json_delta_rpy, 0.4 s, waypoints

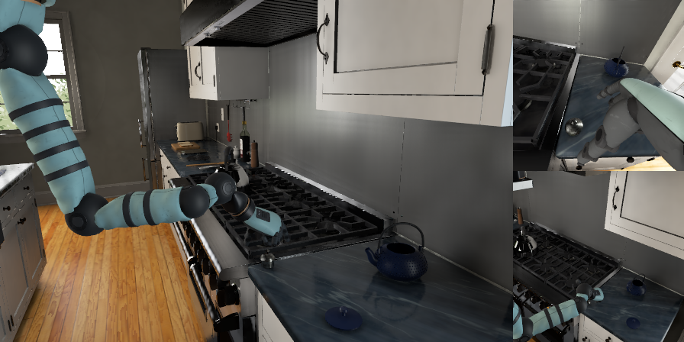R 536 -67 102, 14 37 -92, 94 -34 0, 69, tips 15 -11 123, 26 103 125, 5 44 74, -11 40 66, -27 37 60. Base. Camera 198 -912 516, 34 91 -23, 94 -35 -2

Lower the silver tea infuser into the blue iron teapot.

{"arm": {"position": {"x": 5.6, "y": 13.9, "z": -13.9}, "grip": 0.49, "thumb": {"thumb_x": 0.0, "thumb_y": 16.4, "thumb_z": 0.9}, "index": {"index_x": -1.6, "index_y": -15.8, "index_z": 0.9}, "middle": {"middle_x": 0.0, "middle_y": 0.0, "middle_z": -0.1}, "ring": {"ring_x": 0.1, "ring_y": 0.0, "ring_z": -0.1}, "little": {"little_x": 0.3, "little_y": 0.1, "little_z": 0.4}}}
